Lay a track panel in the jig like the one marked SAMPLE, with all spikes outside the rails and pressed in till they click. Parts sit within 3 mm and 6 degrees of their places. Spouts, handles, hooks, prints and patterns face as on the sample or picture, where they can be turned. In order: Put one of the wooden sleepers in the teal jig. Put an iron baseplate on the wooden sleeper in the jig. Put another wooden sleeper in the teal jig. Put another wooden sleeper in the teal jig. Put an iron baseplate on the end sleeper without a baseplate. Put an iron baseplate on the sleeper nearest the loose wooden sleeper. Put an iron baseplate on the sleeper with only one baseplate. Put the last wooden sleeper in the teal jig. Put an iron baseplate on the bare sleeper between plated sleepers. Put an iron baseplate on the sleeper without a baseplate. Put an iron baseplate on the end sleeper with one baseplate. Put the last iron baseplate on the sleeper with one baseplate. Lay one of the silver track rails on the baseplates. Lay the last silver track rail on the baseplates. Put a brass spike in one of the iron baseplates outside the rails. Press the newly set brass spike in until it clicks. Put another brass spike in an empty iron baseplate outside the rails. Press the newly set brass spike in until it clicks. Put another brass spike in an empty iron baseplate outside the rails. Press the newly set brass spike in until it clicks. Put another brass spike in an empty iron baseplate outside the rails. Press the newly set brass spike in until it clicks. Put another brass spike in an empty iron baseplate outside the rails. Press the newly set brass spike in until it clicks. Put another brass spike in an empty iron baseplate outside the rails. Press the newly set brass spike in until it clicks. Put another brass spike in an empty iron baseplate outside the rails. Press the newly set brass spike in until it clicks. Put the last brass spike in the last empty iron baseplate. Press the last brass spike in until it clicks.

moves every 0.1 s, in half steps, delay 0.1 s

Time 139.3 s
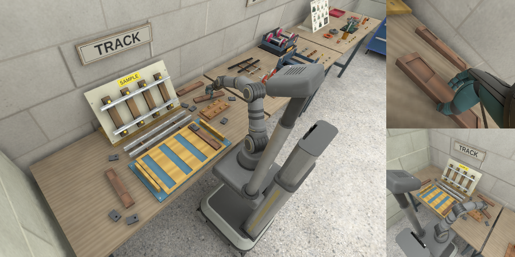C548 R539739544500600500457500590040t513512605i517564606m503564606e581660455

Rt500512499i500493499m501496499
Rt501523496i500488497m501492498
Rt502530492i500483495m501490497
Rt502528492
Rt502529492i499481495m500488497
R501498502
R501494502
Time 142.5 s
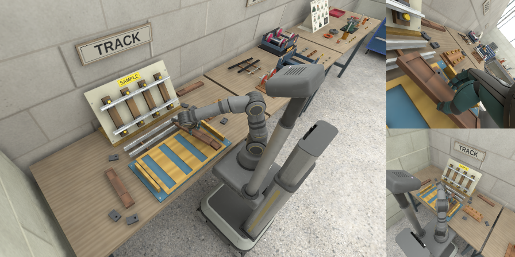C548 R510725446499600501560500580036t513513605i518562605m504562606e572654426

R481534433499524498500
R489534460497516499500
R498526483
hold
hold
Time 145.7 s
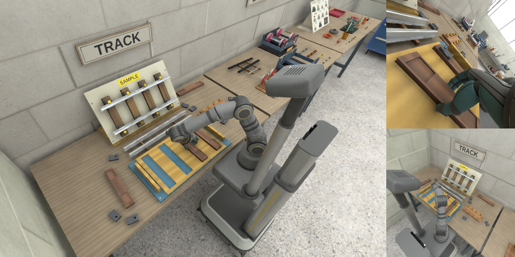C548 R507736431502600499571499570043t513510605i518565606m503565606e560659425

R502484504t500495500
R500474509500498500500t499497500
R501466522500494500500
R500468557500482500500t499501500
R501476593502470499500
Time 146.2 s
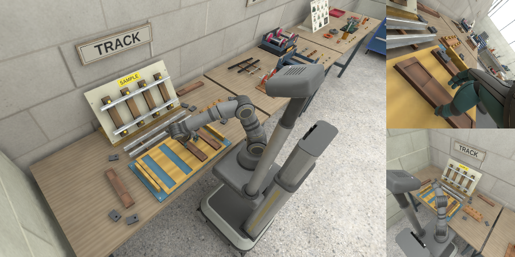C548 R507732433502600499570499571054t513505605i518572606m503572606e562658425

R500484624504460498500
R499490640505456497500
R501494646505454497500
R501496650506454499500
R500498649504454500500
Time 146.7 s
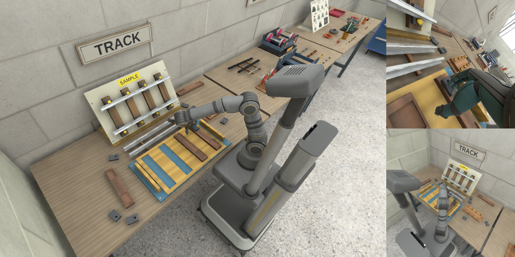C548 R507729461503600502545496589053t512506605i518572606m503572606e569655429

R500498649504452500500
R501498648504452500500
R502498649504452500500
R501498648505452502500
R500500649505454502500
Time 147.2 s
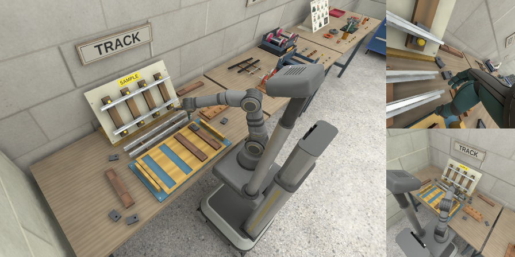C548 R507729488503600505517494598053t512506605i518572606m503572606e572655433

R500500649505454502500
R501500650505454502500
R501500650505452502500
R501500650505452504500
R500500649505452504500
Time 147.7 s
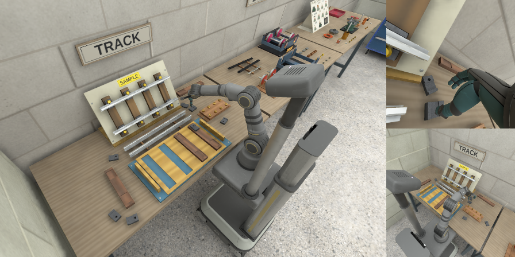C548 R507729518500600509484492598053t512506605i518572606m503572606e571657441

R499500651505452504500e509544600
R498502650505452504500e517558614
R499504651505454504500e526576625
R501508646503456505500
R503512638504458507500
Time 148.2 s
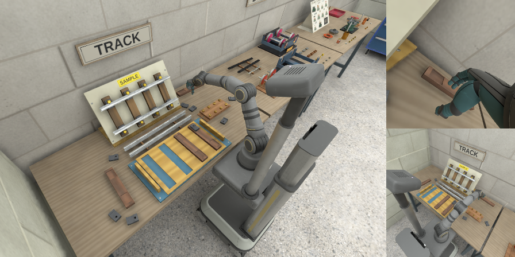C548 R506729548496599510453489587053t512506605i518572606m503572606e572666461

R505520609504466507500
R506526577503476505500
R503522542502486504500
hold
hold
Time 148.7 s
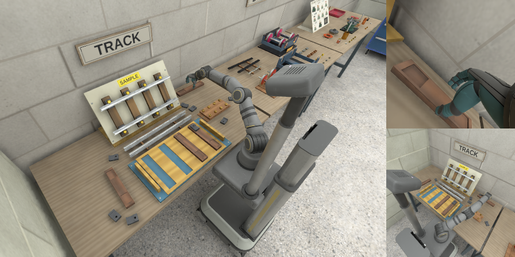C548 R507733566492599511437486576053t512506605i518572606m503572606e575685478

hold
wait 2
R499500498
R498500496
hold
hold
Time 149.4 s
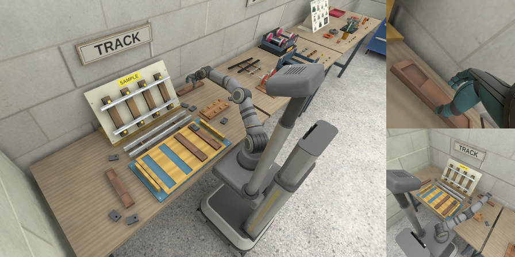C548 R507734566491599511437486576053t512506605i518572606m503572606e575686479

hold
hold
R502514499
R504530498
R504534500
R502528499
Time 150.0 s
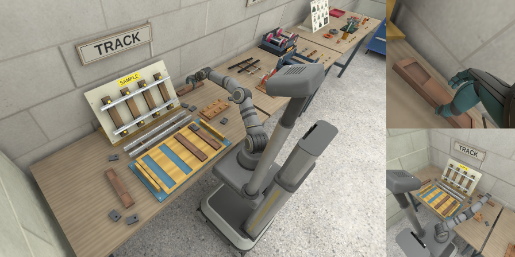C548 R507736566491599511436486576053t512506605i518572606m503572606e575686479

R500516500
R500508500
hold
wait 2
Rt500503500i500496500m500495500
hold
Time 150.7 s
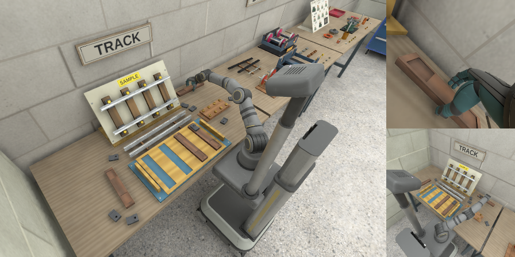C548 R507739566491599511436486576053t512506605i518572606m503572606e575687479

Ri500496500m500494500
Rt500503500i500495500m500494500
Rt500504500i500495500m500494500
Ri500495500m500494500
Rt500504500i500494500m500499500
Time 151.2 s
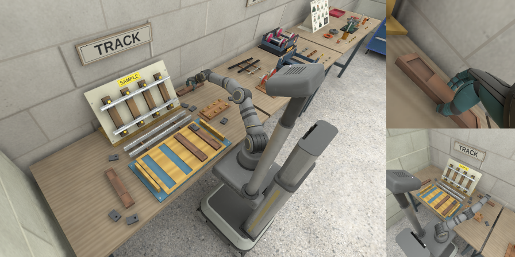C548 R507739566491599511436486576042t513510605i518566606m504564606e575687479

Rt500499500i500494500m500500499
Rt500504499i500497499m500496498
Rt501515498i500491498m500492498
Rt502527494i499486496m500490497
Rt502529493i499484496m500490497
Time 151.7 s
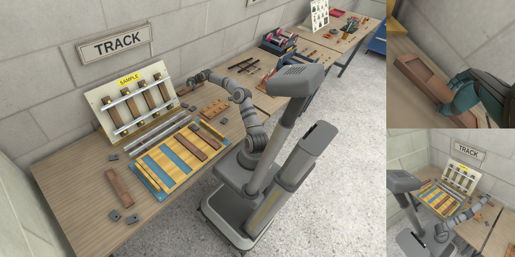C548 R507739566491599511436486576039t513510605i518562605m503562605e575687479

Rt502529492i499483495m500489497
hold
R500496500t502528493i500482495m501488497
R500492500
R500482500
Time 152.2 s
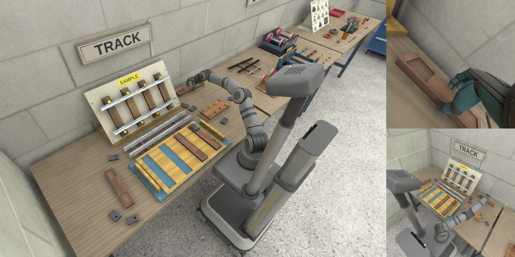C548 R507739566491599511436486576037t513512604i518561605m504561605e575687479

R500470500
R501452497500496500500
R502432495500490500500
R501412481500480500500
R503398460500472500500
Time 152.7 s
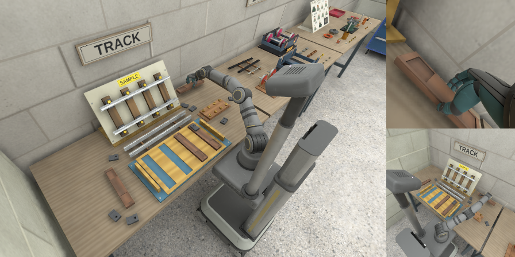C548 R507731565491599510434486574037t513512604i518561605m504561606e575685479

R502398433500466500500
R502408405500464500500
R502430383500462500500
R500450368498462501500
R501470360498462501500
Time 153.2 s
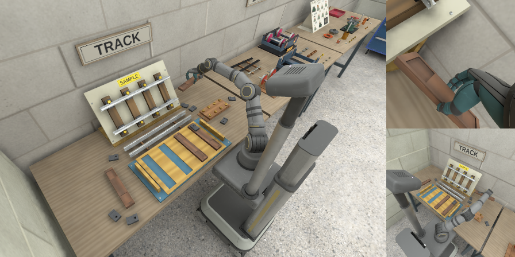C548 R507713549489599509419486557036t513512604i518561605m504561606e583674473

R501484358497462499500
R502494355499462498500e557454441
R500498356499462498500
R500500356500462500500
R498500355498462501500
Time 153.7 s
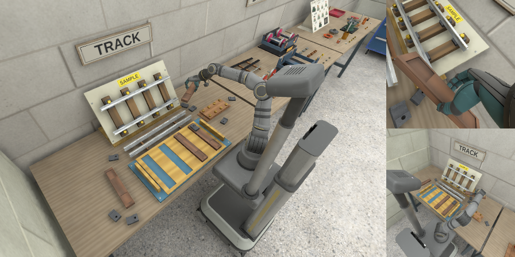C548 R507710517487599505406486531036t513512604i518561605m504561606e597661458

R496502356497462499500
R491502356497462499500
R490502357497462499500
R487500356498462501500
R483500357498462501500
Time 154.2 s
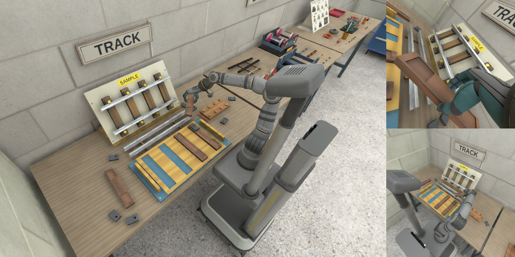C548 R505711491486599502401486508036t513512604i518561605m504561606e602657450

R481498358498462501500
R476498358499462498500
R475498359499462498500
R471498361499460498500
R468498363498462501500
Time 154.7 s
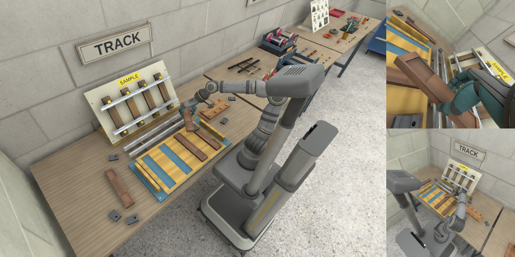C548 R500711462487599498403487482036t513512604i518561605m504561606e606657447

R466500364498462501500
R463504363498462501500
R461512364498462501500e445492496
R461520366498462501500
R463536374498462501500
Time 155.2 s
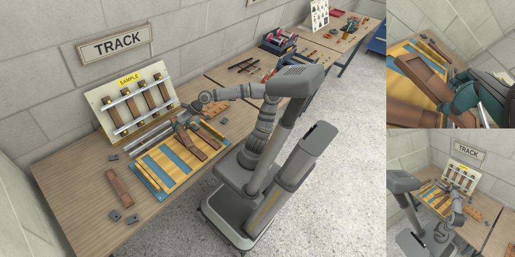C548 R492712431488599494412486454036t513512604i518561605m504561606e596655447

R466554384500464500500
R473572405500466500500
R481580433500470500500
R488578461498476501500
R495566482498484501500
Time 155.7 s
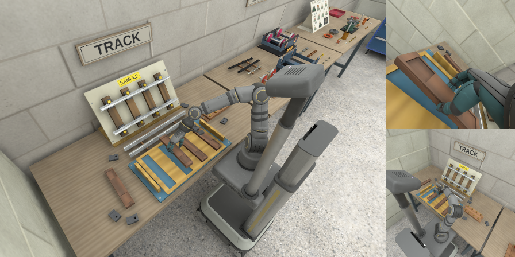C548 R487724413490599491424486436036t513512604i518561605m504561606e584656448

R499546494500490500500
R502526499
hold
hold
hold
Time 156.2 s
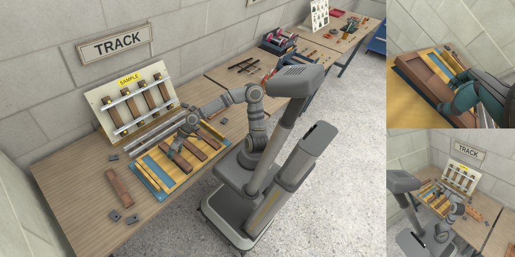C548 R487732411490599491428486432036t513512604i518561605m504561606e578660453

hold
Rt503529493i499483496m500488496
hold
R500496504
hold
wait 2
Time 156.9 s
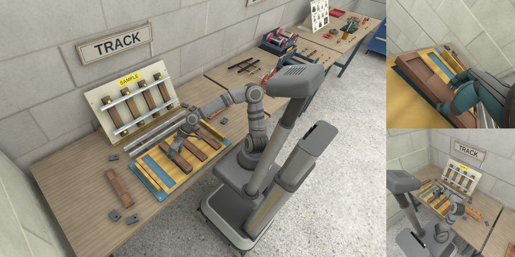C548 R486732411490599491428486432036t514512605i518561606m504561606e579660453

R500506500503498501500
R497514499503496501500
R497516499503496501500
R498514501
R501510502
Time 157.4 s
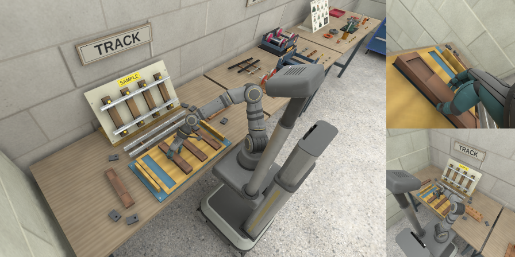C548 R486734411490599492430487430036t514512605i518561606m504561606e577660454

R501508502
hold
hold
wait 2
R501500502t500515498i500491498m500494498
Rt501500500i500499500m500499500
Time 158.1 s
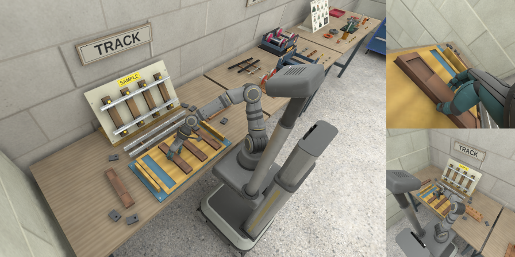C548 R486735411490599492430487430037t513512605i518561606m504561605e576661454

Rt500499500i500501500m500501500
Rt500499500i500502500m500502500
R501498502t500499500i500502500m500502500
R500494500t500498500i500503500m500503500
R500490500t500493500i500509500m500509500
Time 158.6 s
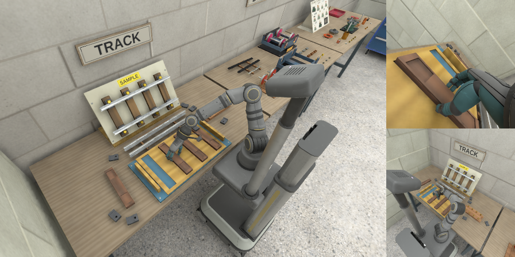C548 R486735411490599492430487430042t514509605i518564606m504564606e576661454

R501482502t499492500i500511500m500511500
R503472505t499495500
R510460515502498499500t499499500
R526458543502496499500
R546464575502494499500
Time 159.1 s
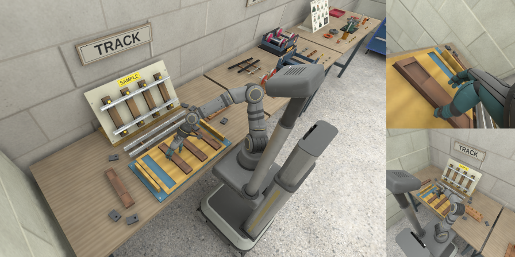C548 R487731412490599492430488430059t513503605i518575606m504574606e578660453

R561476603501494497500t500501500
R570484619503492496500
R575492623503492496500
R580496625503492496500e575516525
R587498621503492496500
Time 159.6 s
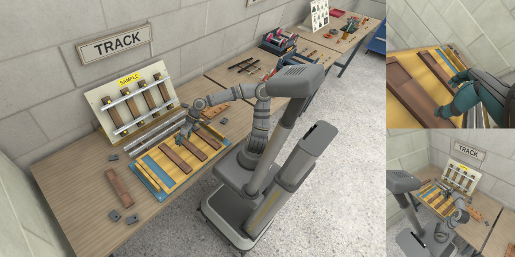C548 R499726433492599493433489426058t513504605i518575606m504575606e592661458

R592498616503492496500
R598500611503492494500
R604500605503490494500
R608502600504490495500
R612502596503490496500
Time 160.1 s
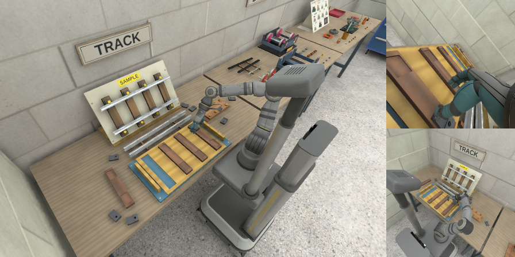C548 R521726458495600495438493422058t513504605i518575606m504575606e611666461

R616502591503492496500
R619502587504492495500e560518481
R620504585504492495500
R619510583504492495500
R614522579503492494500
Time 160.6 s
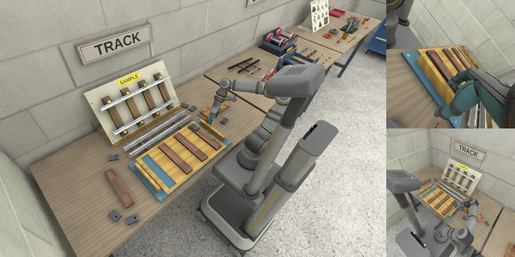C548 R542726474496600497442495419058t513504605i518575606m504575606e622670458

R604534573502492495500
R577544553503492496500
R549548535
R523536517
hold
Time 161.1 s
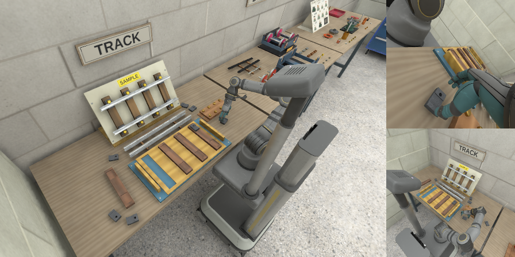C548 R560734486498600498446498416058t513504605i518575606m504575606e629675458

hold
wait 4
R497500499
hold
hold
hold
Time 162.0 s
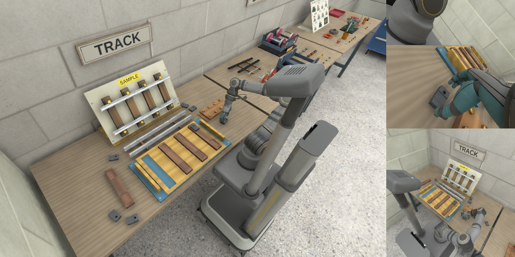C548 R560735486499600499446498416058t513504605i518575606m504575606e629675459

hold
R500516500499500498500
R500530500
R499534498
R500528500
hold
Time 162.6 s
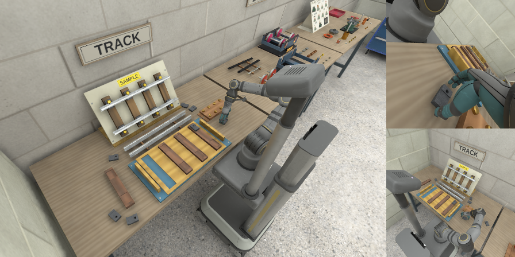C548 R560739485499600498446498416058t513504605i518575606m504575606e629676460

hold
R500502500
hold
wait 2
Rt500504500i499497500m500495500
hold
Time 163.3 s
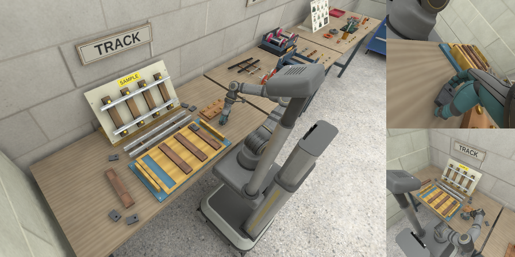C548 R560741485499600498446498416058t513504605i518575606m504575606e629677460

Rt500504500
Rt500504500i500497500m500495500
Rt500504500i500497500m500495500
Ri500497500m500494500
Rt500498500i500497500m500499500
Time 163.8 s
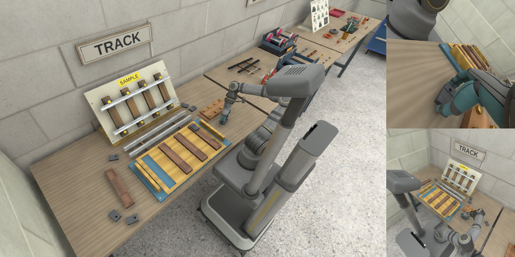C548 R560741485499600498446498416047t513509605i517570606m504568606e629677460

Ri500496500
Ri500496500m500500499
Ri500495500
Ri500498500
Rt500509499i500495499m500496499
Rt501520498i500489498m500493499
Rt502527495i500485496m500491498
R500498500500498500500t502525496i500485497
Rt502526495i499483496m500490498
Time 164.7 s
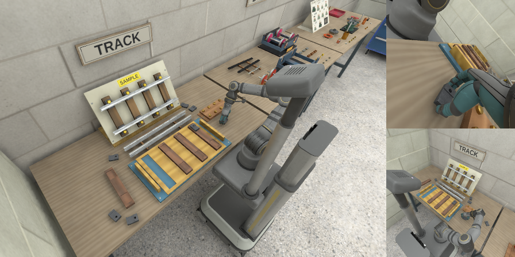C548 R560741485499600498446498416043t513509604i518565605m504565605e629677460

R498496501
R498492501
R498482501i500483496
R500472500
R494458494500496500500
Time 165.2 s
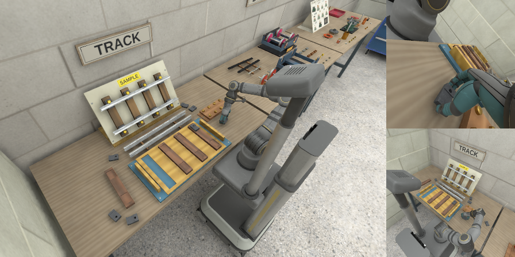C548 R560739485499600498446498416043t513509605i517564605m504565605e629676460

R488444482500486500500
R470440457500474500500
R450444430500462500500
R434456406500456500500
R424470391500452500500
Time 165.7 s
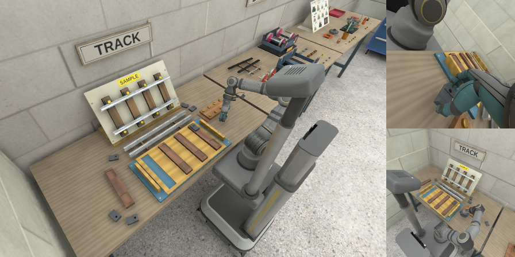C548 R556730480499600499456499410043t513509605i518564605m504565605e627673459

R421482386500452500500
R419490382498450501500
R419494382498450501500e417482528
R420496380498450501500
R421498381498450501500
